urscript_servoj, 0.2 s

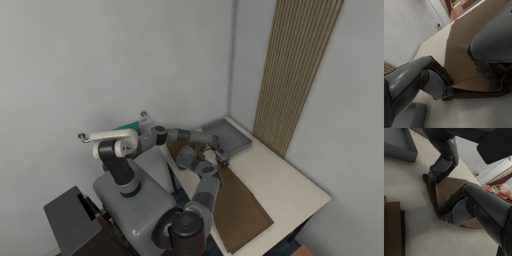R joints 76 -6 -101 57 63 -97 151, 529 91 20, 3 -6 -100, 41 -91 7, 8, tips 17 33 124, 24 57 125, 6 59 125, -13 53 121. L joints 68 31 -81 56 123 -47 -67, 637 47 20, 0 -5 -100, -10 99 -5, 9, tips 16 -30 124, 24 -55 126, 6 -56 124, -13 -51 121. Torso joints 618. Base. Camera -23 -399 1034, 52 56 -64, 69 -72 -8
servoj([1.3269, -0.1085, -1.7603, 0.9969, 1.1048, -1.6997, 2.6397]) # right
rq_move(233) # right
set_thumb([0.017, 0.033, 0.124]) # right
set_index([0.024, 0.057, 0.125]) # right
set_middle([0.006, 0.059, 0.125]) # right
set_ring([-0.013, 0.053, 0.121]) # right
servoj([1.1809, 0.5441, -1.4064, 0.9701, 2.1478, -0.8284, -1.1765]) # left
rq_move(232) # left
set_thumb([0.016, -0.030, 0.124]) # left
set_index([0.024, -0.055, 0.126]) # left
set_middle([0.006, -0.056, 0.124]) # left
set_ring([-0.013, -0.051, 0.121]) # left
set_torso([0.618])
set_base([0.000, 0.000, 0.0000])

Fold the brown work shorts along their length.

servoj([1.3190, -0.1054, -1.7634, 0.9877, 1.1068, -1.6878, 2.6279]) # right
rq_move(255) # right
set_thumb([0.016, 0.039, 0.123]) # right
set_index([0.023, 0.051, 0.124]) # right
set_middle([0.006, 0.054, 0.125]) # right
set_ring([-0.012, 0.047, 0.121]) # right
servoj([1.1779, 0.5164, -1.4011, 0.9280, 2.1442, -0.8397, -1.1878]) # left
rq_move(255) # left
set_thumb([0.017, -0.033, 0.123]) # left
set_index([0.024, -0.055, 0.125]) # left
set_middle([0.006, -0.052, 0.124]) # left
set_ring([-0.012, -0.048, 0.121]) # left
set_base([0.000, 0.000, -0.0001])
